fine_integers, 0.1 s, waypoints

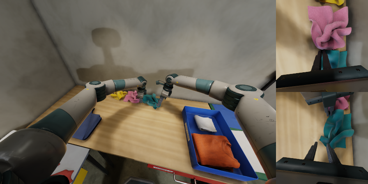R 714 -78 76, -1 21 -98, 97 -25 -6, 40. L 770 86 16, 15 0 -99, 99 -1 15, 7. Base. Camera 140 14 680, 75 12 -65, 16 -99 0
71364,-7827,7615,-23514,-18065,-1838,4000,76967,8567,1615,21466,21348,1637,700,0,0,0

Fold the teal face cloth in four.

71451,-7827,7615,-23359,-18196,-1882,4000,76342,8666,2415,21832,21720,746,565,1,-20,0
